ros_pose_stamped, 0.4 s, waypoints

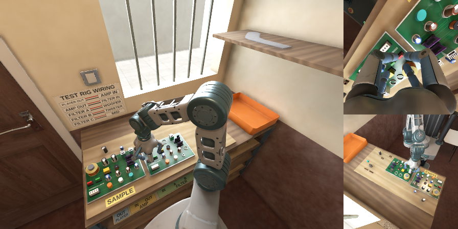R 430 49 84, 5 0 -100, 100 0 5, 24, tips 0 -21 157, 25 0 157, 0 21 157, -59 0 158. Base. Camera 15 124 713, 67 -35 -65, -46 -89 0
pose: {position: {x: 0.4296, y: 0.0485, z: 0.0844}, orientation: {x: 0.708, y: 0.706, z: 0.015, w: 0.017}}
gripper: {position: 0.0237}
thumb: {thumb_x: 0.0000, thumb_y: -0.0214, thumb_z: 0.1574}
index: {index_x: 0.0252, index_y: 0.0000, index_z: 0.1571}
middle: {middle_x: 0.0000, middle_y: 0.0213, middle_z: 0.1570}
ring: {ring_x: -0.0591, ring_y: 0.0000, ring_z: 0.1577}
base: {forward: 0.0000, left: 0.0000, turn_left: 0.000}

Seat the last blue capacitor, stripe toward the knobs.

pose: {position: {x: 0.4924, y: 0.0942, z: 0.1107}, orientation: {x: 0.785, y: 0.619, z: 0.008, w: 0.009}}
gripper: {position: 0.0408}
thumb: {thumb_x: 0.0000, thumb_y: -0.0304, thumb_z: 0.1573}
index: {index_x: 0.0295, index_y: 0.0000, index_z: 0.1571}
middle: {middle_x: 0.0000, middle_y: 0.0299, middle_z: 0.1570}
ring: {ring_x: -0.0300, ring_y: 0.0000, ring_z: 0.1573}
